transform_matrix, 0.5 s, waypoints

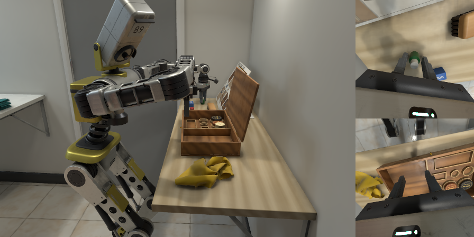R 333 61 963, 0 0 -100, -16 99 0, 52. L 351 653 849, 0 0 -100, -36 -93 0, 37. Base. Camera 494 -969 1311, -18 92 -34, 98 19 -1
right matrix: -0.987 -0.160 0.000 0.333 -0.160 0.987 0.002 0.061 0.000 0.002 -1.000 0.963; gripper: 0.052
left matrix: 0.934 -0.357 0.001 0.351 -0.357 -0.934 0.000 0.653 0.001 0.000 -1.000 0.849; gripper: 0.037
base: 0.000 0.000 0.000

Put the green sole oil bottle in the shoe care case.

right matrix: -0.987 -0.159 0.007 0.333 -0.159 0.987 0.003 0.061 -0.008 0.001 -1.000 0.963
left matrix: 0.934 -0.357 0.001 0.351 -0.357 -0.934 0.000 0.652 0.001 0.000 -1.000 0.876; gripper: 0.016
